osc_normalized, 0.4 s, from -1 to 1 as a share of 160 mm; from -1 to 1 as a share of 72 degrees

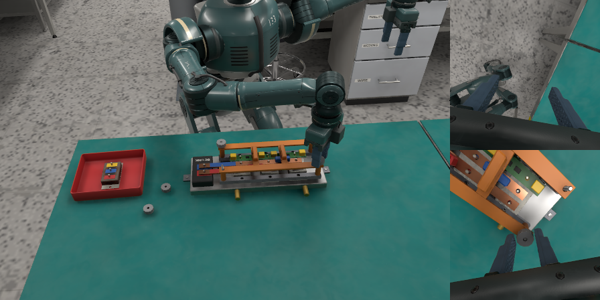R 555 -80 93, 0 1 -100, -41 91 1, 31. L 362 339 207, 0 -3 -100, 92 -38 1, 80. Base. Camera 1084 -616 780, -66 34 -67, 49 87 -4

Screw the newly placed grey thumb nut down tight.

[0.000, 0.002, 0.002, 0.000, 0.001, -0.169, 0.63, 0.000, 0.000, 0.000, 0.000, 0.000, 0.000, -0.46, 0.000, 0.000, 0.000]
